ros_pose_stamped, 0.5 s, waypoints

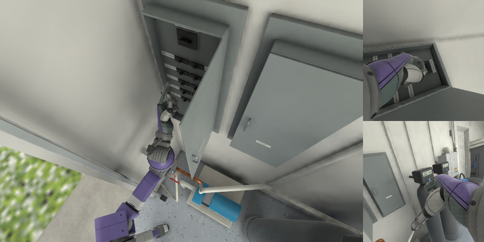R 317 -283 1485, 37 73 -57, 93 -22 30, 96, tips 15 -12 123, 21 106 124, 4 106 125, -13 107 122. L 471 493 1630, 81 13 57, 22 -97 -8, 0, tips 33 -78 95, 29 -109 121, 5 -40 64, -10 -37 59. Camera 426 132 2187, 4 44 -90, 96 -27 -9
right_pose: {position: {x: 0.3166, y: -0.2835, z: 1.4849}, orientation: {x: -0.652, y: -0.601, z: -0.432, w: 0.164}}
right_gripper: {position: 0.0960}
right_thumb: {thumb_x: 0.0149, thumb_y: -0.0120, thumb_z: 0.1231}
right_index: {index_x: 0.0211, index_y: 0.1056, index_z: 0.1242}
right_middle: {middle_x: 0.0039, middle_y: 0.1063, middle_z: 0.1253}
right_ring: {ring_x: -0.0126, ring_y: 0.1067, ring_z: 0.1216}
left_pose: {position: {x: 0.4713, y: 0.4931, z: 1.6299}, orientation: {x: -0.462, y: -0.014, z: -0.879, w: 0.117}}
left_gripper: {position: 0.0000}
left_thumb: {thumb_x: 0.0332, thumb_y: -0.0779, thumb_z: 0.0946}
left_index: {index_x: 0.0292, index_y: -0.1094, index_z: 0.1214}
left_middle: {middle_x: 0.0052, middle_y: -0.0404, middle_z: 0.0643}
left_ring: {ring_x: -0.0096, ring_y: -0.0374, ring_z: 0.0589}

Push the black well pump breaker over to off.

right_pose: {position: {x: 0.3165, y: -0.2834, z: 1.4851}, orientation: {x: -0.653, y: -0.601, z: -0.432, w: 0.164}}
left_pose: {position: {x: 0.4978, y: 0.5816, z: 1.6103}, orientation: {x: -0.531, y: -0.129, z: -0.833, w: 0.086}}
left_ring: {ring_x: -0.0096, ring_y: -0.0374, ring_z: 0.0588}
